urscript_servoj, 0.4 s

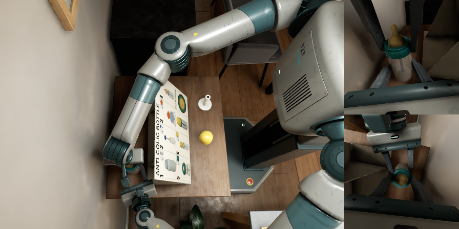R joints 78 -13 -98 52 -97 79 -27, 633 180 135, 0 0 -100, 100 6 0, 61. L joints 40 47 -69 81 -52 34 -85, 635 176 56, 30 -82 -50, -94 -34 0, 61. Torso joints 843. Base. Camera 501 321 1068, -4 -35 -94, -100 1 4
servoj([1.3532, -0.2276, -1.7061, 0.9144, -1.6967, 1.3748, -0.4625]) # right
rq_move(134) # right
servoj([0.7068, 0.8156, -1.2069, 1.4089, -0.9089, 0.5866, -1.4802]) # left
rq_move(133) # left
set_torso([0.843])
set_base([0.000, 0.000, 0.0000])

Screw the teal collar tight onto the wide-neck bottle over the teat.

servoj([1.3341, -0.2279, -1.6778, 0.9073, -1.7275, 1.3887, 0.5521]) # right
rq_move(142) # right
servoj([0.7081, 0.8145, -1.2079, 1.4065, -0.9080, 0.5882, -1.4780]) # left
rq_move(146) # left
set_base([0.000, 0.000, 0.0003])
